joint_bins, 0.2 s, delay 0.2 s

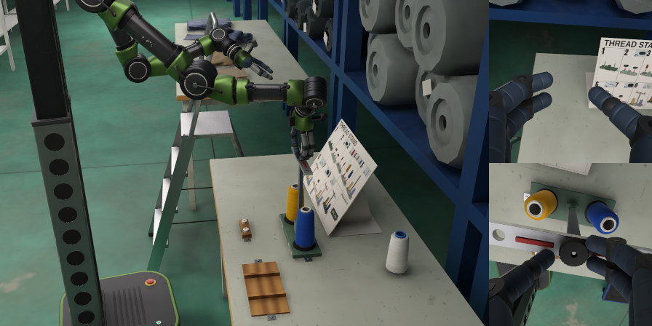R joints 23 41 50 36 -110 66, 642 -391 1054, 0 0 -100, 14 -99 0, 31, tips 0 -25 145, 12 23 147, -12 23 146. L joints 0 12 98 54 -73 57, 696 113 1163, 80 -18 -57, -22 -98 0, 36, tips 0 27 146, 12 -26 146, -12 -26 147. Torso joints 830. Base. Camera 44 -1885 1802, 24 87 -44, 96 -27 -2

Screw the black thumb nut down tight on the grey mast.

127 131 123 125 124 118 49 128 132 128 128 124 128 128 125 128 128 128 128 128 128 128 72 128 128 128 128 128 128 128 128 128 128 128 128 128
